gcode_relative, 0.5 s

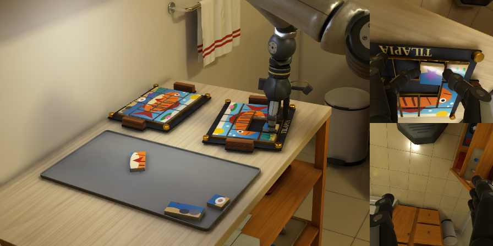R 405 72 1057, 0 0 -100, 0 100 0, 126, tips 0 -75 145, 23 74 147, 0 74 147, -23 74 147. L 416 485 890, -7 7 -100, -100 1 7, 36, tips 0 28 145, 23 -78 145, 0 -26 147, -23 -78 145. Base. Camera -1029 272 1632, 85 28 -45, 29 -96 -6

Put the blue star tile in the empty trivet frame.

T2 G91 G1 X0.4 Y0.3 Z-1.6 A0.0 B0.0 C0.0 S38.1
T2 M100 (thumb) 0.0 9.6 2.0
T2 M100 (middle) 0.0 -13.7 3.9
